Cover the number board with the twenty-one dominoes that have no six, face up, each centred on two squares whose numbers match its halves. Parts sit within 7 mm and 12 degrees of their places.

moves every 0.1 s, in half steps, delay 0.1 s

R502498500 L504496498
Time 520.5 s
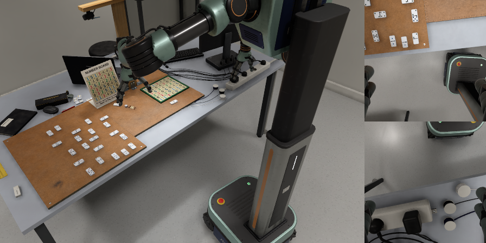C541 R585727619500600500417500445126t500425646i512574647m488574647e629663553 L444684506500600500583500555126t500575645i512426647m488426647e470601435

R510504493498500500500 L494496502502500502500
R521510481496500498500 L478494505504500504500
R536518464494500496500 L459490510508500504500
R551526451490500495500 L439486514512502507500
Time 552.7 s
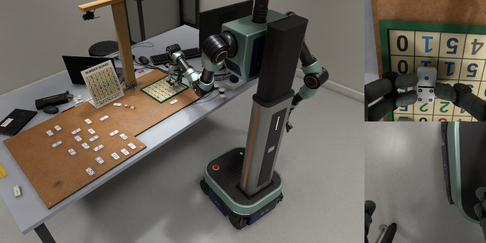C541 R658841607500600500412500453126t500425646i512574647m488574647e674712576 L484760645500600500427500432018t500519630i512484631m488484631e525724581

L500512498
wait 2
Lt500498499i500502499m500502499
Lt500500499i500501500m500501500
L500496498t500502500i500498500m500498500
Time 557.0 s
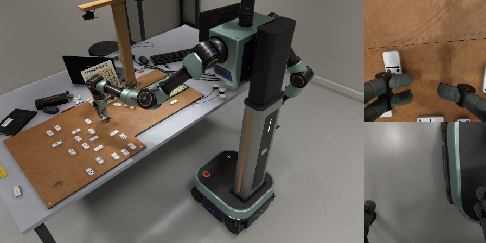C541 R628841608500600500422500437126t500425646i512574647m488574647e648712580 L382757543500600500563500422028t500523629i512478631m488478631e455700508

B504525531
hold
hold
hold
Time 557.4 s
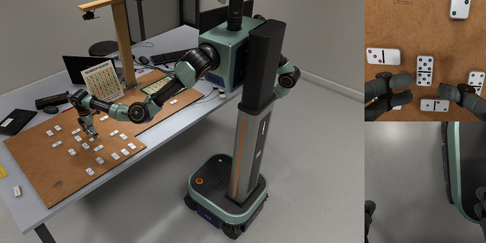C541 R617841607500600500427500431126t500425646i512574647m488574647e641712581 L377756524500600501568500427028t500523629i512478631m488478631e452700498

hold
hold
hold
hold
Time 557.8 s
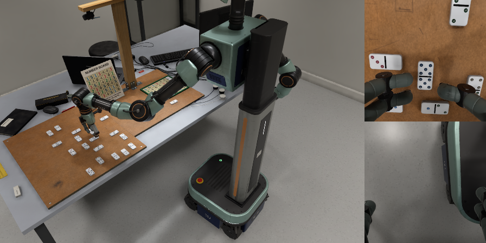C541 R618841607500600500427500431126t500425646i512574647m488574647e641712581 L377756525500600500568500427028t500523629i512478631m488478631e452700498

hold
hold
hold
L502518500
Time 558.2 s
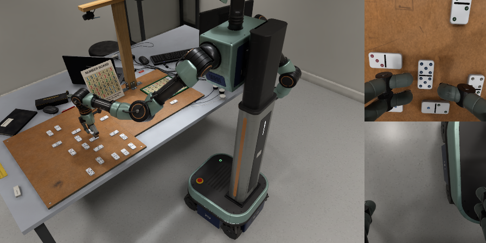C541 R618841607500600500427500431126t500425646i512574647m488574647e641712581 L377756525500600500568500427028t500523629i512478631m488478631e452700498

L502538500
L502538500
L500524500
L502512502
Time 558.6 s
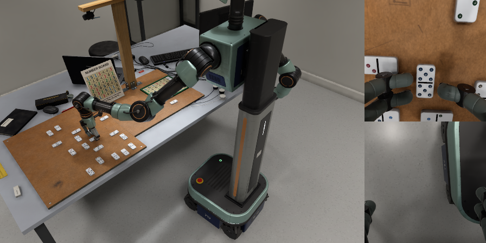C541 R617841607500600500427500431126t500425646i512574647m488574647e641712581 L377763525500600500568500427028t500523629i512478631m488478631e453701500

hold
hold
hold
hold
hold
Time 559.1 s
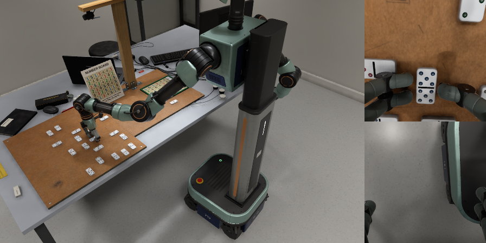C541 R618841607500600500427500431126t500425646i512574647m488574647e641712581 L377764525500600500568500427028t500523629i512478631m488478631e453702501

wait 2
Lt500494500i500505500m500505500
hold
Lt500495500i500505500m500505500
Lt500497500i500505500m500505500
Lt500502499i500501499m500501499
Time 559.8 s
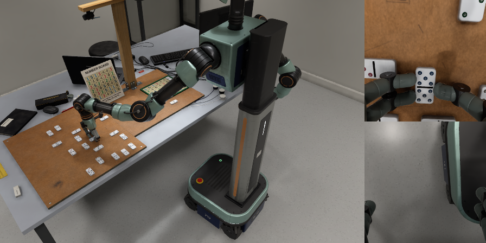C541 R618841607500600500427500431126t500425646i512574647m488574647e641712581 L377764525500600500568500427018t500518630i512483631m488483631e453702500

Lt500499498i500502498m500502498
L502494500
L502486500t500497499i500503499m500503499
L508478506500506500500
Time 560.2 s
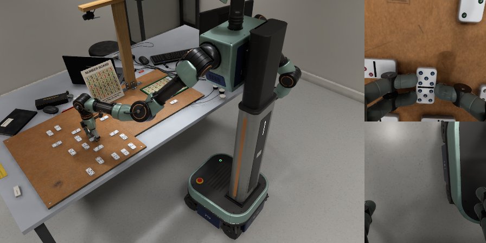C541 R617841607500600500427500431126t500425646i512574647m488574647e641712581 L377763525500600500568500427018t500519629i512484630m488484630e453701500

L517470519500516500500
L528470534498528498500
L541474549496542498500
L550480563496552498500t500496498
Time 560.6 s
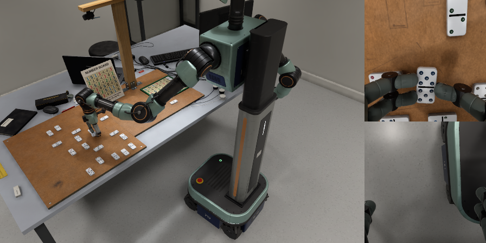C541 R618841607500600500427500431126t500425646i512574647m488574647e641712581 L383757532501600499552499414018t500519630i512484630m488484630e455704500

L558486570496558498500
L560492572496562498500
L560496572494562498500
L558500570494560498500
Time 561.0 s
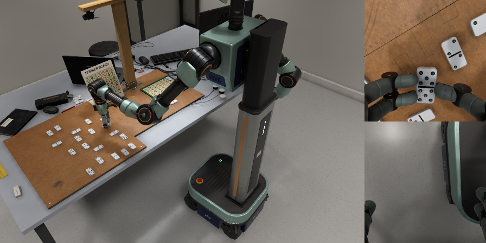C541 R618841607500600500427500431126t500425646i512574647m488574647e641712581 L395756547500600495509495401018t500519630i512484630m488484630e460711507

L554500565496556500500
L545498555498546500500
L532496538498532500500
L519498523498520500500
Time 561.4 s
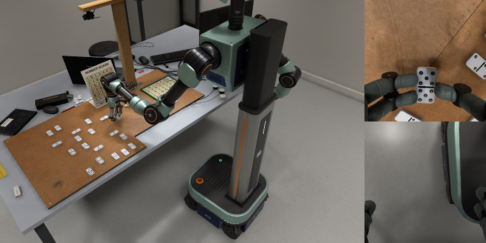C541 R618841607500600500427500431126t500425646i512574647m488574647e641712581 L405756559498600493474492404018t500519630i512484630m488484630e466716516

hold
L502498500
hold
hold
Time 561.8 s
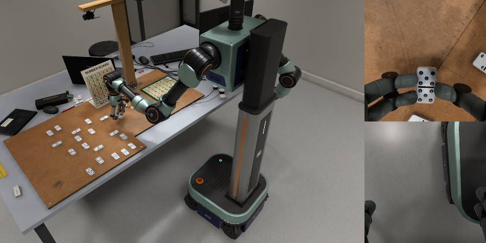C541 R618841607500600500427500431126t500425646i512574647m488574647e641712581 L405756560498600492471492405018t500519630i512484630m488484630e467717517

B499498497
B497490487
B495480472
B491469457
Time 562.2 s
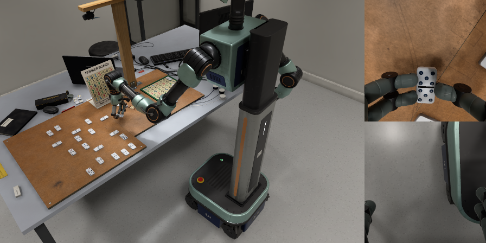C541 R623841607500600500424500435126t500425646i512574647m488574647e646712580 L409756568498600493467493406018t500519630i512484630m488484630e469717523

B488462447
B486455437
B485451430
B483449428
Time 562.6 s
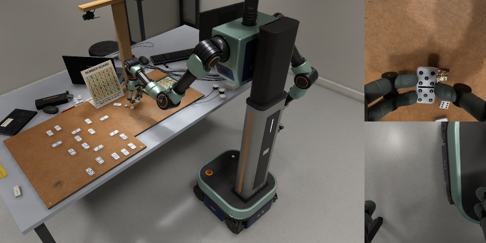C541 R650841605500600500414500449126t500425646i512574647m488574647e667712575 L433756606496600493451492413018t500519630i512484630m488484630e483717551

B483449427
B484452431
B486456437
L498500498 B488462446
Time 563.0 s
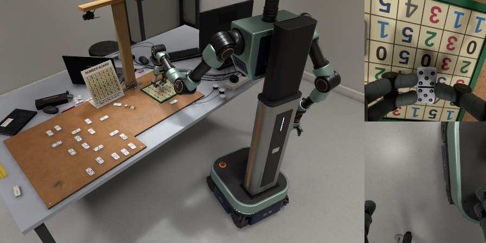C541 R680841597499600500405499468126t500425646i512574647m488574647e690712563 L468755643495600493434492425018t500519630i512484630m488484630e505717578

B491471458
B494481472
B498491486
hold
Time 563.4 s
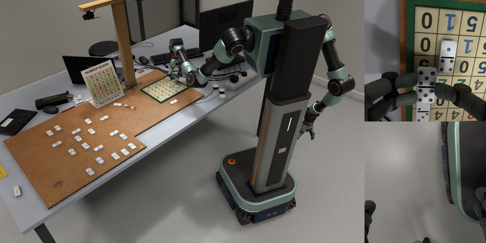C541 R692842591499600500403499477126t500425646i512574647m488574647e699712557 L485755657494600494427491432018t500519630i512484630m488484630e516717589

hold
hold
hold
hold
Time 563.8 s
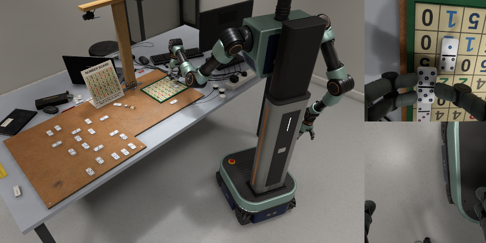C541 R691841592500600500403500477126t500425646i512574647m488574647e698712557 L484756657495600494427492432018t500519630i512484630m488484630e516717589

hold
hold
L500512498
L500524496
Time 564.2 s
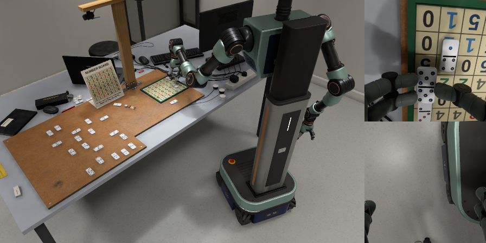C541 R691841592500600500403500477126t500425646i512574647m488574647e699712557 L484757657494600494427492432018t500519630i512484630m488484630e516717589

L502528496
L502524498
L502514498
hold
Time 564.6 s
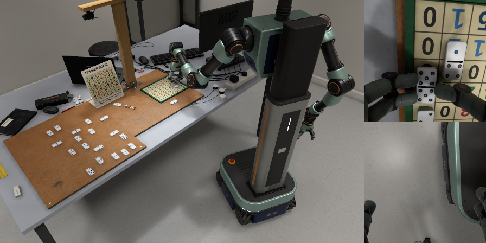C541 R691841592500600500403500477126t500425646i512574647m488574647e699712557 L484762656494600494427492432018t500519630i512484630m488484630e517718588

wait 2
L500496500t500498499i500501500m500501500
Lt500501500i500501500m500501500
L500494500t500502500i500498500m500498500
L500494498t500503500i500497500m500497500
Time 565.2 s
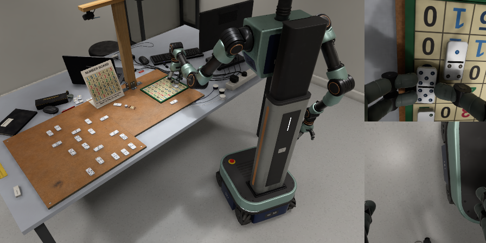C541 R691841592500600500403500477126t500425646i512574647m488574647e699712557 L484762656495600494427492432018t500519630i512484631m488484631e517718588

L500488498t500504500i500495500m500495500
L500482496t500502500i500496500m500496500
L491480489500492500500
L477480479502480500500
